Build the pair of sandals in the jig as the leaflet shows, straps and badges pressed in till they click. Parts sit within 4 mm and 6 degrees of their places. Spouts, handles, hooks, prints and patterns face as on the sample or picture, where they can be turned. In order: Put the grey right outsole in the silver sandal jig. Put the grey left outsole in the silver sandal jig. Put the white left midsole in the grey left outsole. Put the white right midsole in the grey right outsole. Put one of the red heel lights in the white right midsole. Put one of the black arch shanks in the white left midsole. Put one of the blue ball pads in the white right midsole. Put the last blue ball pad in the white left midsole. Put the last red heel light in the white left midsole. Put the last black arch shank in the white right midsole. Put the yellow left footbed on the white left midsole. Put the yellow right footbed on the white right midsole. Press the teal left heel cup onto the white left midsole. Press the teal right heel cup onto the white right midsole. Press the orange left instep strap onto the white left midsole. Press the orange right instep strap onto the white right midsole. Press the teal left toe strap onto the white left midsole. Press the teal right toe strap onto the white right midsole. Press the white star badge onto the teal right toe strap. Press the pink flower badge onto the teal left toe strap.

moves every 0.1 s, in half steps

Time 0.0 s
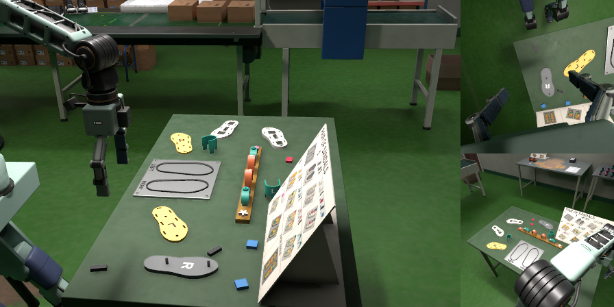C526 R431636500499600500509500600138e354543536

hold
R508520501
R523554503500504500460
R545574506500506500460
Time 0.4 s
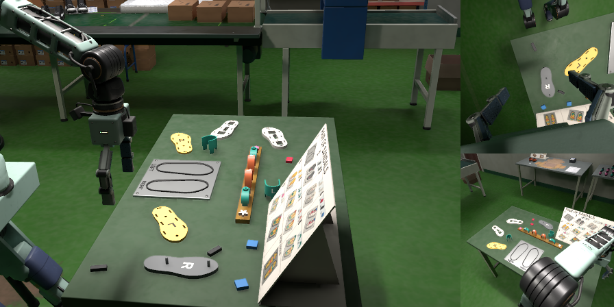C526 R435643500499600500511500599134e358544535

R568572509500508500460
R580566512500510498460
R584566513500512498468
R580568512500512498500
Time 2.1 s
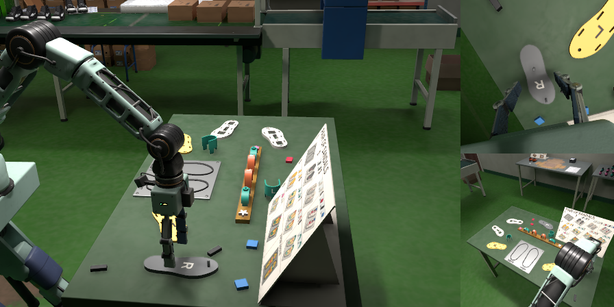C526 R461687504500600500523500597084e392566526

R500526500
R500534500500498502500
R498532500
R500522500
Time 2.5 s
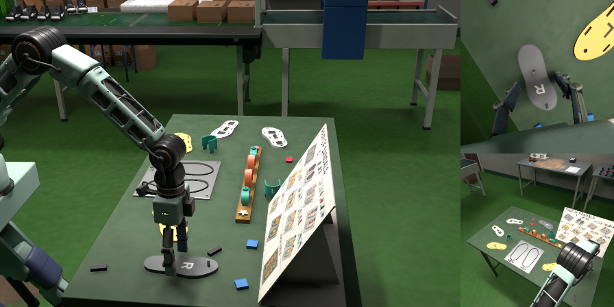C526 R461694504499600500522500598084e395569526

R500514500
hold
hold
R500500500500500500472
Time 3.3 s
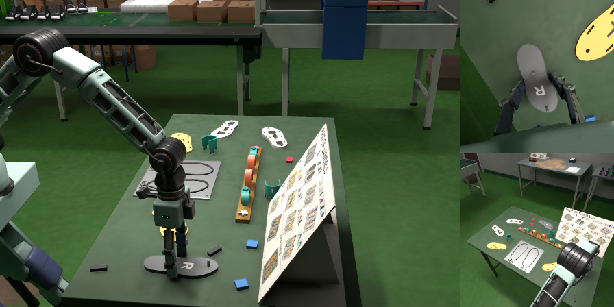C526 R461695504499600500522500598067e396570525

hold
hold
hold
R498492502
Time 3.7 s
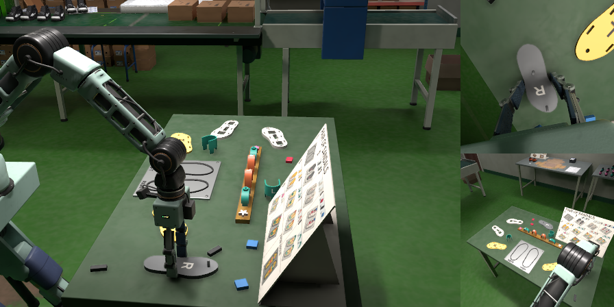C526 R461695504499600500522500598067e396570525

R499484504
R497470521
R496462543
R493466571500498500500
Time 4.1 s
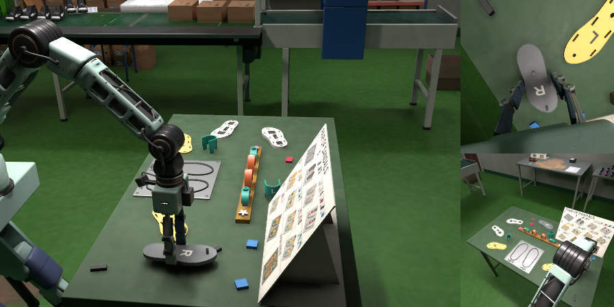C526 R460688511500600500522500598067e393566528

R490478590
R489488602500498500500
R489496604502496500500
R489500604
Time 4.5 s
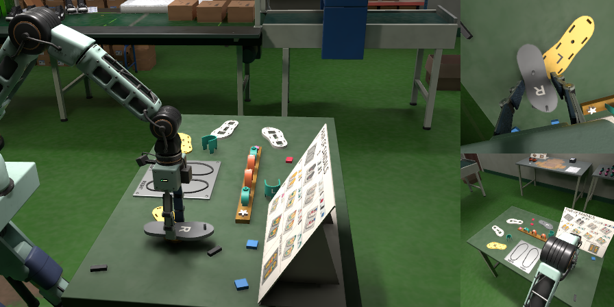C526 R458686533500600500520500598067e390561538

R489500602500498500500
R487500605500498500500
R487498605502496500500
R487500603
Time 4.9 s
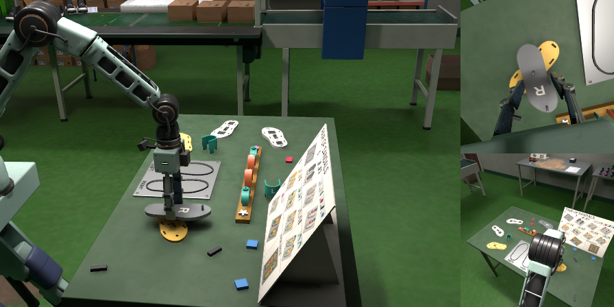C526 R455686556500600500518500598067e388559548

R489500604
R489500602500496500500
R489500602
R489502602502498500500
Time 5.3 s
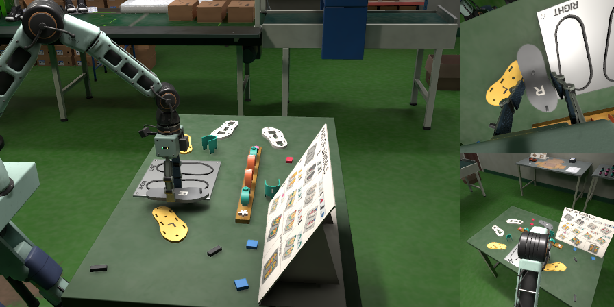C526 R453686579500600500516500599067e388560559

R489506602502498500500
R489510598502496500500
R490512590
R492510566500498500500
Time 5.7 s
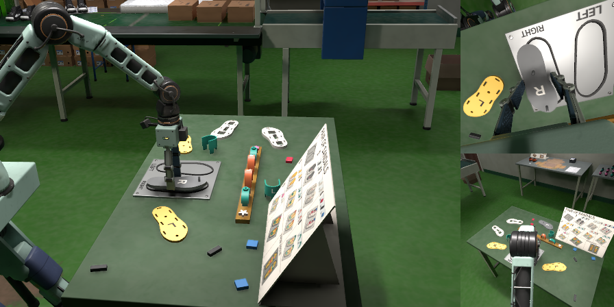C526 R451688599500600500514500599067e389563568

R496506543
R499502520
hold
R500500498
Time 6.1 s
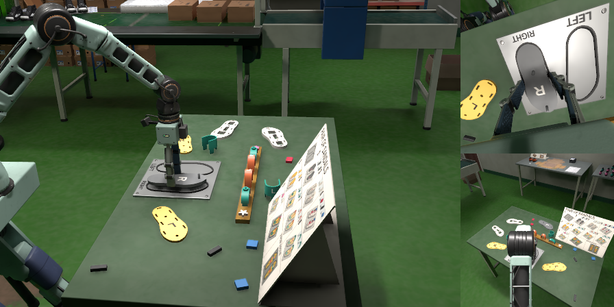C526 R451689603500600500514500599067e389564571

hold
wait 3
R500500498
R499502496
R499506496
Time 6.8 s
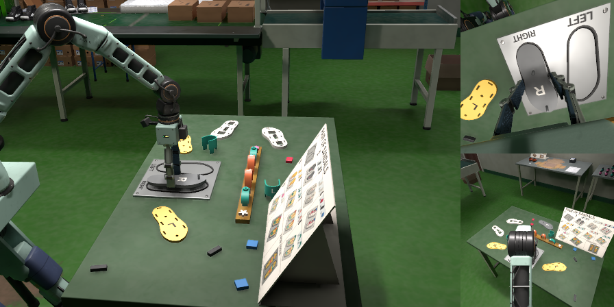C526 R451689603500600500514500599067e389564571

R500508498
R500510500
R500514500
R500514500
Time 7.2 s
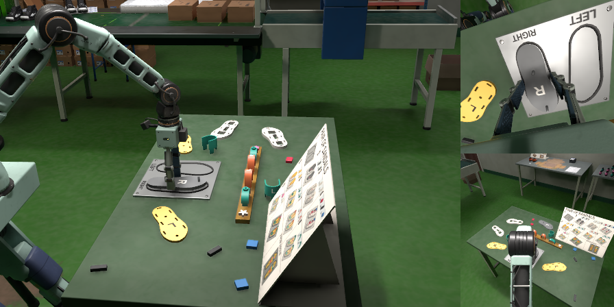C526 R450692603500600500514500599067e390565571

R500510500
R500504500
R500502500
R500502500500498500500
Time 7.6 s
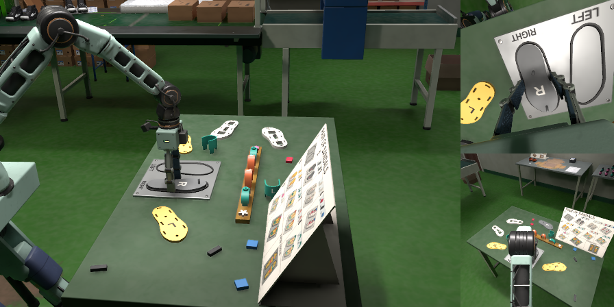C526 R450693602500600500514500599067e391566572

hold
hold
R500502500500500500510
hold
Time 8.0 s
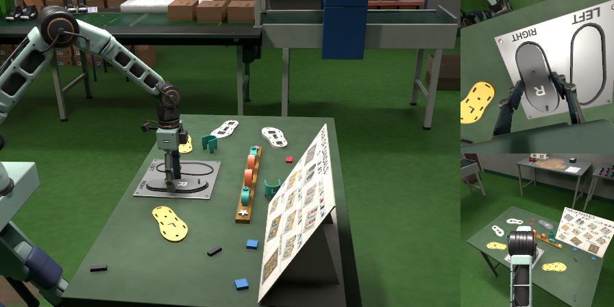C526 R450693602500600499513501599075e391566572

hold
hold
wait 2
R500488500
R500472500
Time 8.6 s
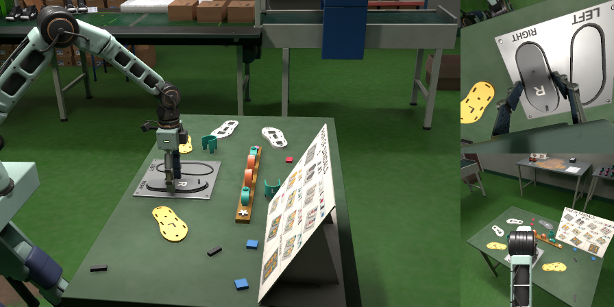C526 R450692602500600500513500599077e391565572

R500452500
R500440500
R500446500
R500466500
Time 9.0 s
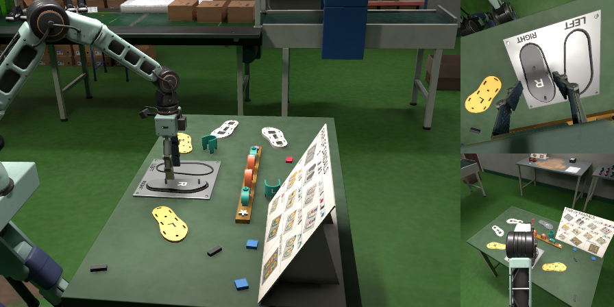C526 R451681603500600500513500599077e386561570

R500484500
hold
hold
hold
hold
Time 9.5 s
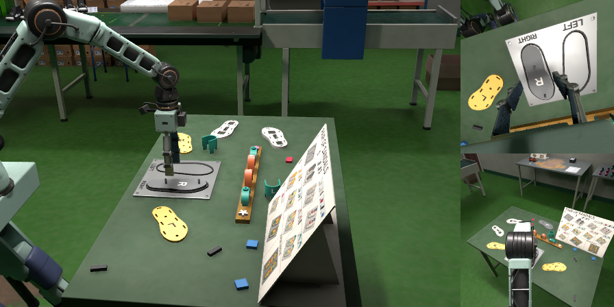C526 R451679603500600500513500599077e385560569

B501502500
B502505500
B503507500
B504510499
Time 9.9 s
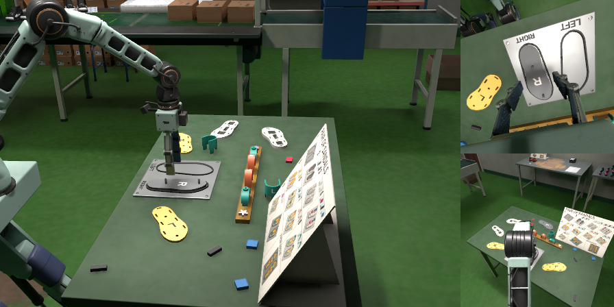C526 R451679604500600500513500599077e386560571

B504512499
B505514499
B506516499
B507519499
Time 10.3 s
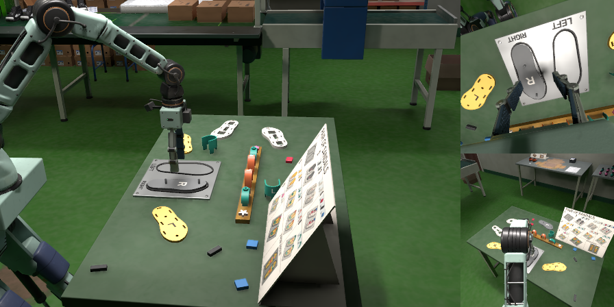C526 R454679610500600500513500599077e389560577

B508521499
B509523499
B510524499
B510526499
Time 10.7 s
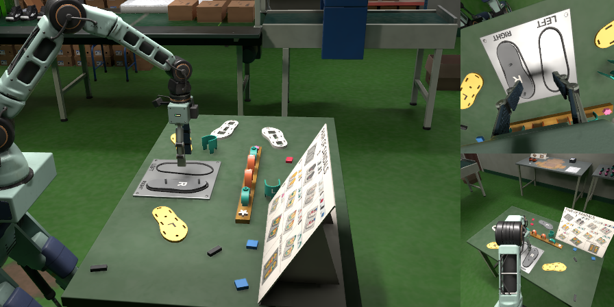C526 R459679619500600500514500599077e394560586

B511528499
B511530498
B512531498
B513532498
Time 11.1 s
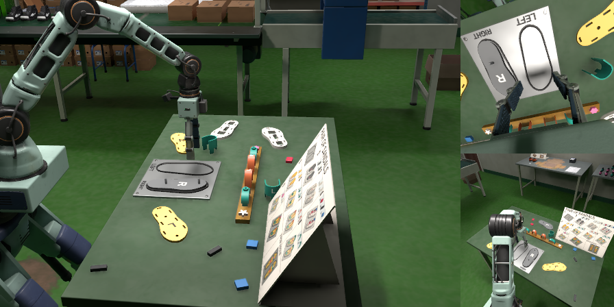C526 R466679631500600500514500599077e400560598

B513534499
B514535498
B514536498
B515538498
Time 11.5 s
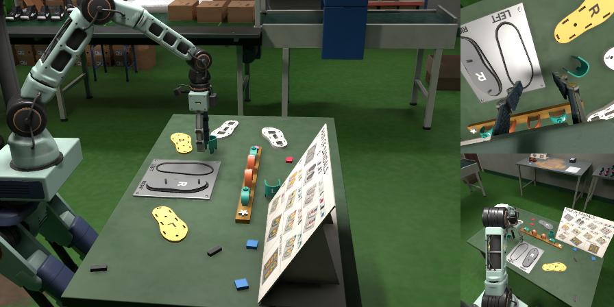C526 R473679645500600500515500599077e408560613

B515539498
B515539498
B515539498
B515539498
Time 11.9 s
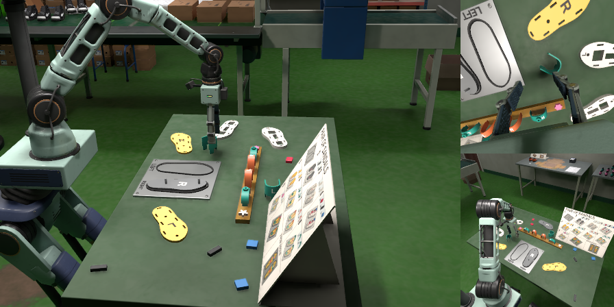C526 R482679660500600500515500599077e416560629

B515540498
B516541498
B516540498
B515539498
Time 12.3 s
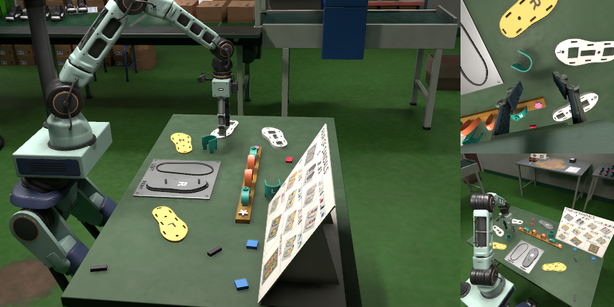C526 R491679676500600500516500599077e425560645

B515538498
B515539498
B515538498
B514538498
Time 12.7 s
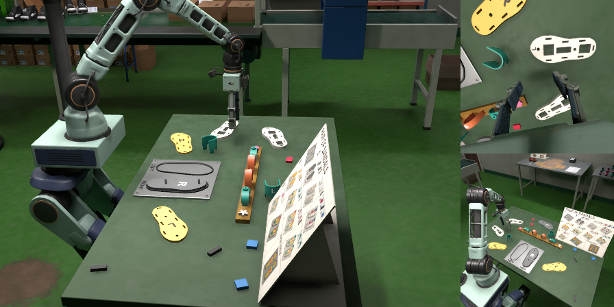C526 R500679692500600500516500599077e434560661

B514536498
B514535498
B513533499
B512532499
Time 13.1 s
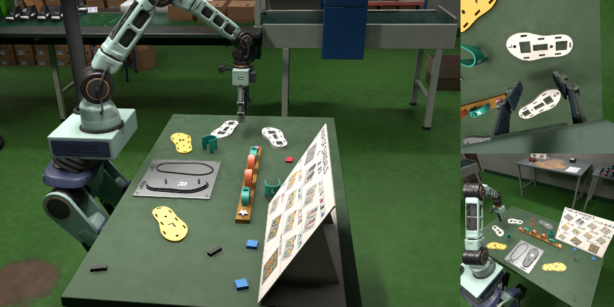C526 R508679706499600500517501599077e442560675

B512531498
B511530498
B510527499
B510526499
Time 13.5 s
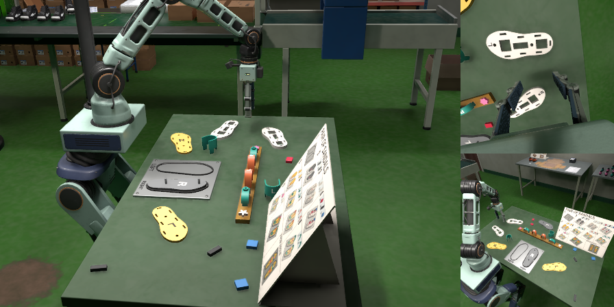C526 R515679717500600500517500598077e448560687

B510524499
B509522499
B508520499
B507518499
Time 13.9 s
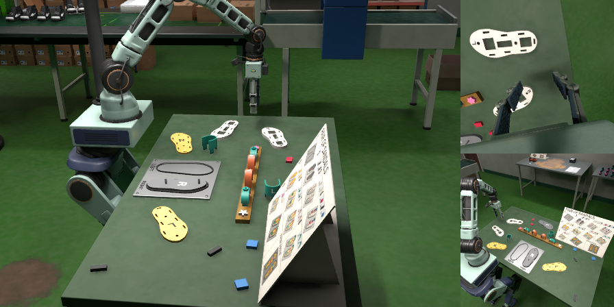C526 R520679727500600500518501598077e454560697

B506515499
B505513499
B504511499
B503509499
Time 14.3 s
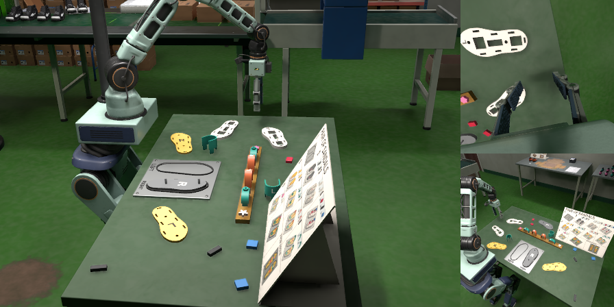C526 R524679732500600500518501598077e457560702

B502507500
B502504500
hold
hold
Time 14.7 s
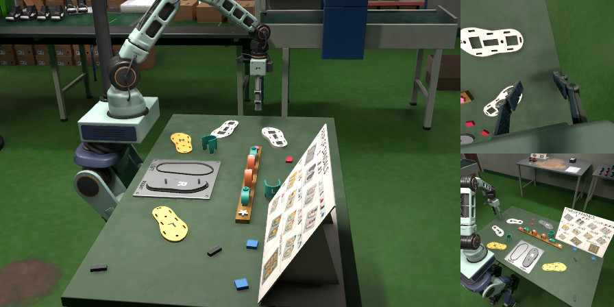C526 R525679734500600500518501598077e458560704

hold
hold
hold
R504500487500506500500
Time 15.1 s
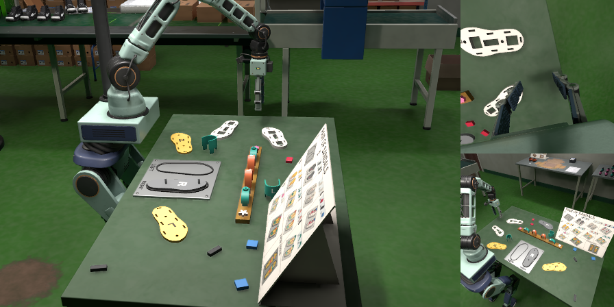C526 R525679733500600500519500598077e458560704

R508500469500512500507
R517500443500522500500
R522500422500530500500
R526500410500536500500
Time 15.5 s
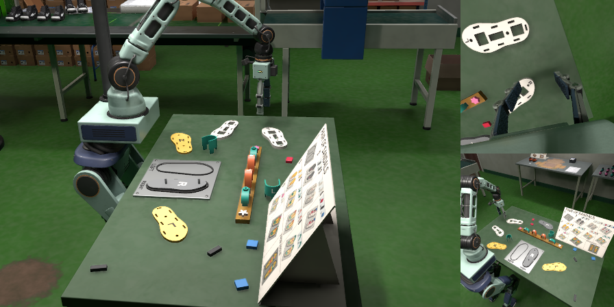C526 R529679719500600500537501593084e458560700

R526500406500538500500
R526500404500538500500
R528500406500536500500
R528500406500536500500
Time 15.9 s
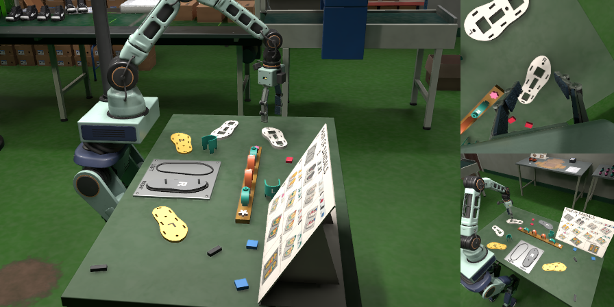C526 R535679698499600500562500579084e461560693

R528500404500538500500
R526500404500538500500
R526500406500536500500
R528500406498536498500
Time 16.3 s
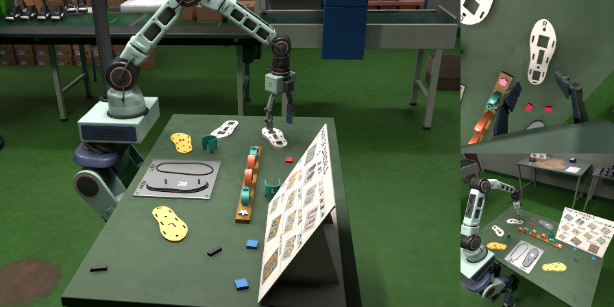C526 R540679677499600501582500558084e465563686

R528500406498538498500
R528500408500538500500
R528500404500538500500
R526500406500536500500
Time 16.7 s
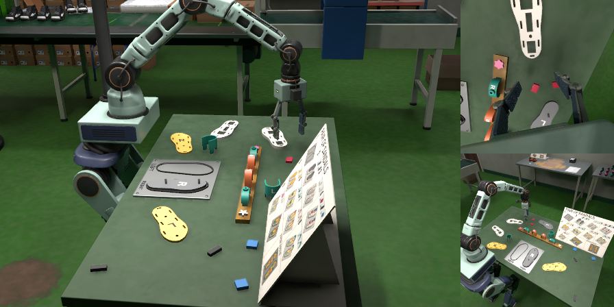C526 R546679656499600501595501532084e470569679

R526500406500536498500
R528500404498538498500
R528500406498538500500
R528506406500538500500
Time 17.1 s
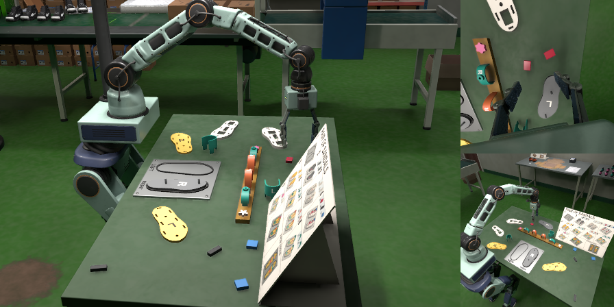C526 R552679635499600500600501503084e476578670

R526516406500536498500
R526526408500536498500
R525534416500532498500
R520530437498524498500
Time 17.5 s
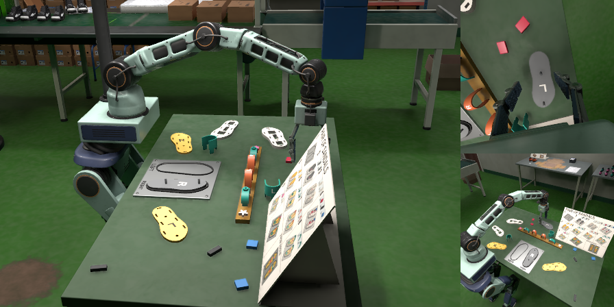C526 R557685615499600501597501477084e482595658

R513518462498516498500
R506506483
hold
hold
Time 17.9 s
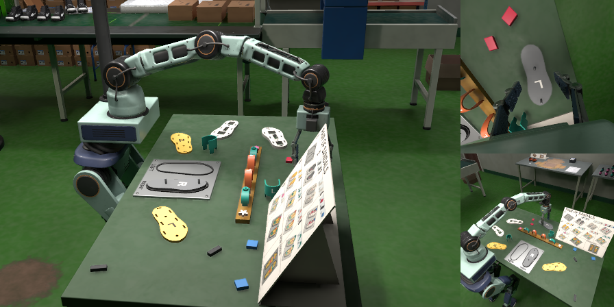C526 R558687612500600500596500472084e483600655

hold
hold
hold
R500514502
R498530502
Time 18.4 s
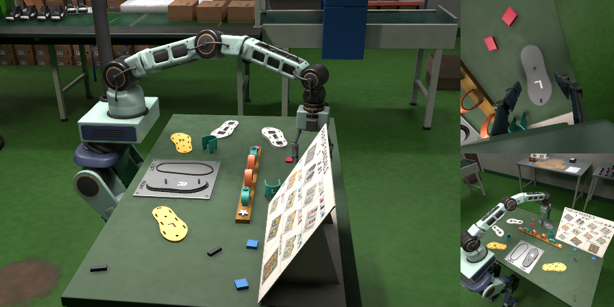C526 R558687612500600500596500473084e483600655

R498538502
R500532500500502500500
R500524500
R500514500
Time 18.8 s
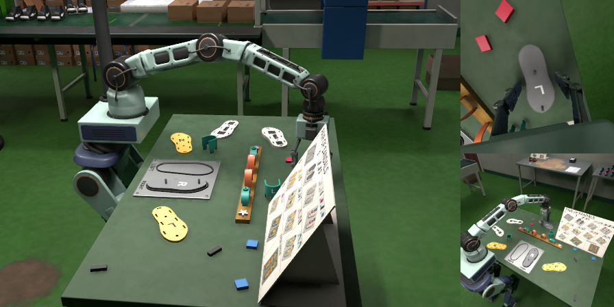C526 R558695612500600500596500472084e484603655

hold
hold
R500500500500500500472
hold
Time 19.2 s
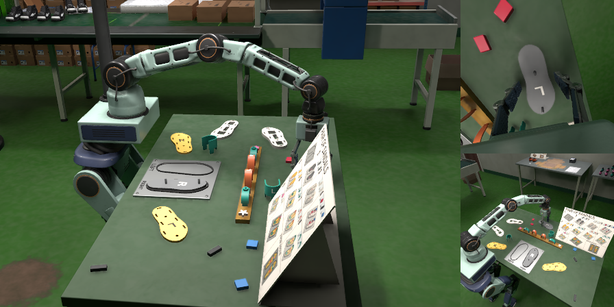C526 R558695613500600500596500472083e484603655

hold
hold
hold
hold
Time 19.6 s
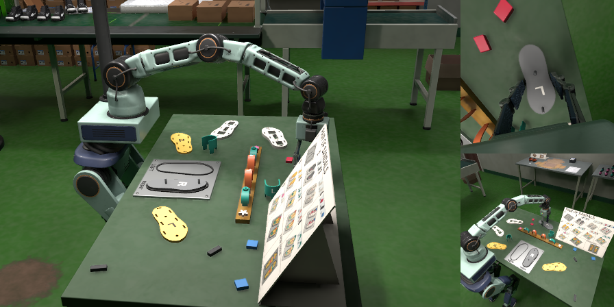C526 R558695613500600500596500472067e484603655

hold
hold
R498486500500498500500
R494468501500496500500
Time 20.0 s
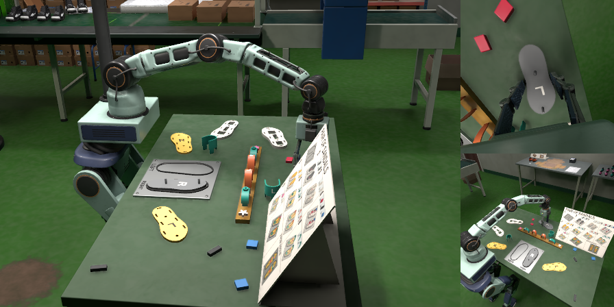C526 R558694612500600500596500472067e484602655

R478440505500490500500
R461422507500482500500
R441416512500472500500
R427428514500466502500
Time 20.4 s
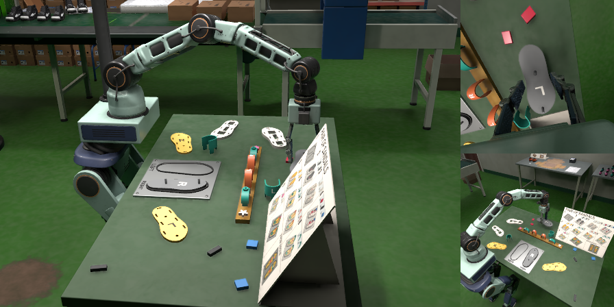C526 R550679614501600500599499486067e477585659

R421454514500464502500
R419476515500462502500
R419492515500462502500
R419498515500462502500
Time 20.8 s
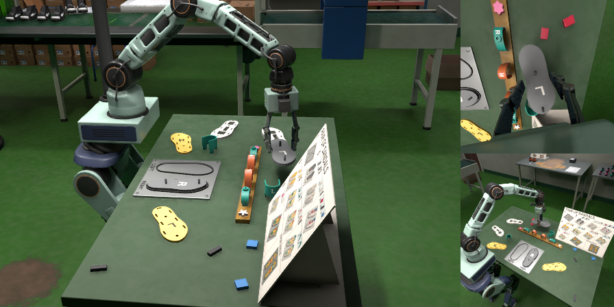C526 R533673618501600500599499515067e465567663

R419500515500464502500
R419500515500462502500
R421500514500462502500
R419500515500462502500
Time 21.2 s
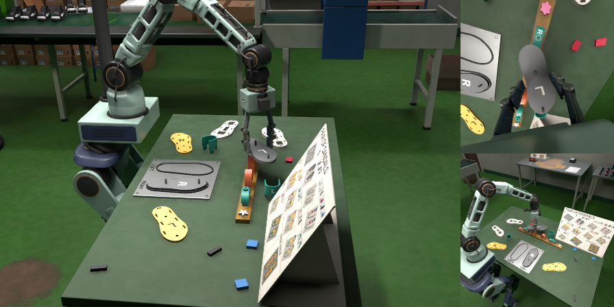C526 R515673621501600500591500542067e452557664

R419500517500464502500
R419500515500464502500
R419500517500462502500
R421500516500462502500
